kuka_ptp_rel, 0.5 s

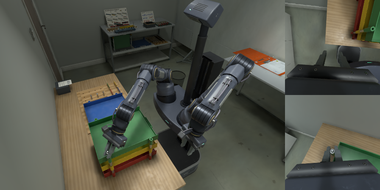R joints -44 68 -10 43 -21 45 23, 649 223 247, 57 26 -78, 42 -91 0, 13. L joints 28 -14 3 114 -15 64 -21, 302 382 280, 14 0 -99, 0 -100 0, 40. Torso joints 486. Base. Camera 680 663 977, -34 -68 -65, -90 44 0

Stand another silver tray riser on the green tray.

R: PTP_REL {A1 0.02, A2 0.16, A3 -0.05, A4 0.07, A5 -0.02, A6 -0.23, A7 0.09}
R: GRIP(35.6)
